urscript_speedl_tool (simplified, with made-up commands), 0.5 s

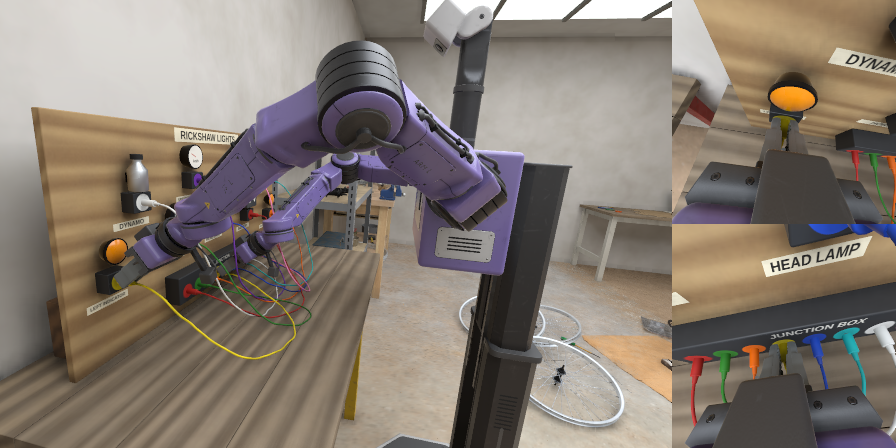R -298 351 874, -75 64 16, 21 0 98, 12. L -373 254 568, -75 64 15, 21 1 98, 12. Base. Camera 435, 1 22 97, 100 -6 0

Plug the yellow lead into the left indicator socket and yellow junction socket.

right: speedl(in_tool([0.000, -0.002, 0.001, 0.00, 0.00, 0.01]), a=5)
right: rq_move(182)
left: speedl(in_tool([-0.002, 0.000, -0.002, 0.00, 0.00, 0.00]), a=5)
left: rq_move(182)
set_base([0.000, 0.000, 0.000])
